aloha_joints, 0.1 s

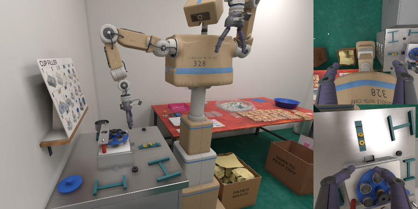R joints -1 107 -81 126 3 -13 103, 102 -486 1021, 17 11 -98, 97 -20 15, 45, tips 0 -35 146, 0 27 147. L joints 160 -13 -118 81 -44 73 -71, 283 -15 1440, 0 0 -100, 0 -100 0, 126, tips 0 75 146, 0 -74 147. Torso joints 741. Base. Camera 941 -549 1409, -92 24 -30, 25 97 0
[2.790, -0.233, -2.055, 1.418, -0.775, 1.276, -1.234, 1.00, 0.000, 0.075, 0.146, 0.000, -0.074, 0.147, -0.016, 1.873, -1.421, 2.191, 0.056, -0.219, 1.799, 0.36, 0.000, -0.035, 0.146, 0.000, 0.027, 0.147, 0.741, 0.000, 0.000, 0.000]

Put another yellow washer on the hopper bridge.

[2.790, -0.233, -2.055, 1.418, -0.775, 1.276, -1.234, 1.00, 0.000, 0.075, 0.146, 0.000, -0.074, 0.147, -0.014, 1.690, -1.431, 2.269, 0.107, -0.546, 1.779, 0.29, 0.000, -0.033, 0.146, 0.000, 0.021, 0.146, 0.741, 0.000, 0.000, 0.000]
